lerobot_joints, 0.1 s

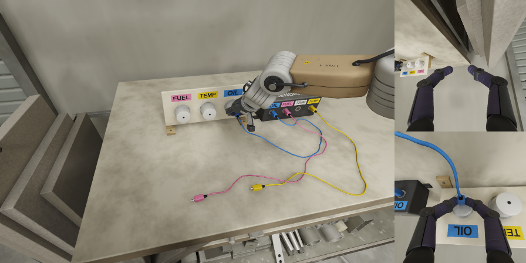R joints 102 26 -114 73 -49 -20 53, 646 -281 81, 67 -8 -74, 13 99 0, 9, tips 0 -11 145, 0 15 146. L joints 109 82 -86 126 -62 -6 26, 456 362 209, 71 -27 -65, 35 94 -1, 29, tips 0 23 146, 0 -22 147. Torso joints 545. Base. Head -11 40. Camera 103 -16 488, 75 -15 -65, -20 -98 0
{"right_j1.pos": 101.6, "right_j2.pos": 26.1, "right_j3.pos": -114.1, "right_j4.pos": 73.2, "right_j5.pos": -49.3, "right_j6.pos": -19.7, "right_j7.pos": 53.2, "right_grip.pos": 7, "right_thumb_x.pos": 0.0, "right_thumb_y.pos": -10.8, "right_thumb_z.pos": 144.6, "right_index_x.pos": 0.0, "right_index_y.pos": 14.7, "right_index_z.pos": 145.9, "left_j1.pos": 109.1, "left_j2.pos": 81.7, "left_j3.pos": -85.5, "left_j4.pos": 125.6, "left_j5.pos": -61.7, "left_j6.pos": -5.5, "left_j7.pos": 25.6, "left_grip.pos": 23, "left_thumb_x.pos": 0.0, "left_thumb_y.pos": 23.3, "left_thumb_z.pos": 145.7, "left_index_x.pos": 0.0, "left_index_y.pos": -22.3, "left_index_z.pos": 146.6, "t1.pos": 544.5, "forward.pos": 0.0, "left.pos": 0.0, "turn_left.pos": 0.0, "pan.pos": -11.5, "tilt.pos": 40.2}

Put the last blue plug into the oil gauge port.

{"right_j1.pos": 101.6, "right_j2.pos": 26.2, "right_j3.pos": -114.1, "right_j4.pos": 73.4, "right_j5.pos": -49.5, "right_j6.pos": -19.7, "right_j7.pos": 53.4, "right_grip.pos": 10, "right_thumb_x.pos": 0.0, "right_thumb_y.pos": -13.8, "right_thumb_z.pos": 144.6, "right_index_x.pos": 0.0, "right_index_y.pos": 17.7, "right_index_z.pos": 145.9, "left_j1.pos": 109.1, "left_j2.pos": 81.6, "left_j3.pos": -85.5, "left_j4.pos": 125.5, "left_j5.pos": -61.7, "left_j6.pos": -5.5, "left_j7.pos": 25.6, "left_grip.pos": 23, "left_thumb_x.pos": 0.0, "left_thumb_y.pos": 23.2, "left_thumb_z.pos": 145.7, "left_index_x.pos": 0.0, "left_index_y.pos": -22.6, "left_index_z.pos": 145.8, "t1.pos": 544.5, "forward.pos": -0.1, "left.pos": 0.0, "turn_left.pos": 0.0, "pan.pos": -11.5, "tilt.pos": 40.2}
